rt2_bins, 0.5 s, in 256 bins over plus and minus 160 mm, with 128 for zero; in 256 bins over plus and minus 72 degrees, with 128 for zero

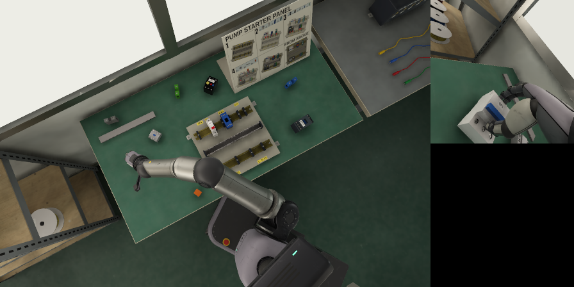R 645 -79 84, 0 3 -100, 99 -11 0, 40, tips 12 13 104, 20 65 105, 6 65 105, -8 34 51. Base. Camera 297 -139 1204, 7 -15 -99, -89 -45 0

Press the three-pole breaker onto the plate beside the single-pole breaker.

0 82 65 151 146 126 113 177 128 128 128 128 128 128 128 128 128 128 128 126 128 128 128
